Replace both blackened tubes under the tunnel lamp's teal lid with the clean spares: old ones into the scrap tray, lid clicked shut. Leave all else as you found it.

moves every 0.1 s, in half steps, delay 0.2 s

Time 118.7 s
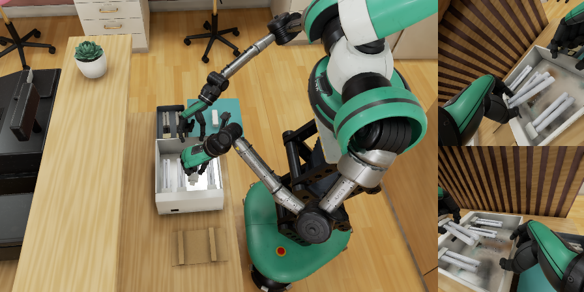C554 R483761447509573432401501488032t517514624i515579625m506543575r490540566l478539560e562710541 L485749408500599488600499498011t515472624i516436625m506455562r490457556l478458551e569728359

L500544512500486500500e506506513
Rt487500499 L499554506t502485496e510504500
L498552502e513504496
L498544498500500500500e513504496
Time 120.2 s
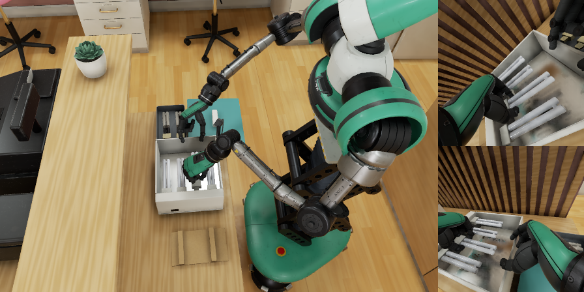C554 R483760447509573432401501488032t516514625i515579626m506543575r490540566l478539560e562711541 L486765410502599488599499511011t515472624i516436625m506455562r490457556l478458551e573730362

L498502491
L498500489
L500500488
Ri498501501
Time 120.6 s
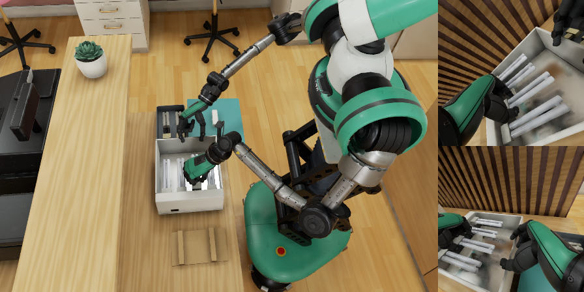C554 R483761447509573432401501488032t516514624i515579625m506543575r490540566l478539560e562711541 L486766407500599487599501512011t515472624i516436625m506455562r490457556l478458551e574730361

Rt484499498
hold
Ri499501500
L498500500
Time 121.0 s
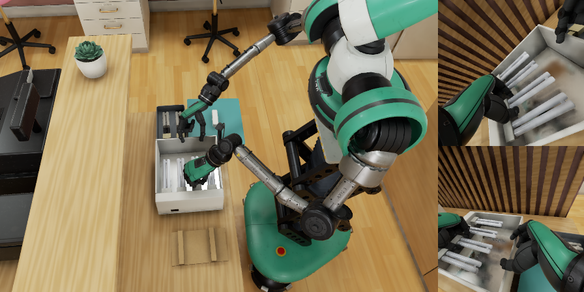C554 R483760447509573432401501489032t516514624i515579626m506543575r490540566l478539560e562711541 L486766406500599487599501512011t515472624i516436625m506455562r490457556l478458551e575730360

L500500492
L503500484
L504500480
Rt484500497 L504502476
Rt483500497 L505502472
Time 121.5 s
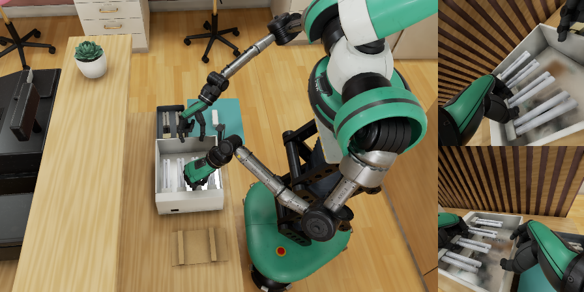C554 R483761447509573432401501489032t516514624i515579626m506543575r490540566l478539560e562711541 L487766404500599488599501512011t516471624i516436625m506455562r490457556l478458551e576730359

L506502471
L505502472
Ri498501499
Rt482500498
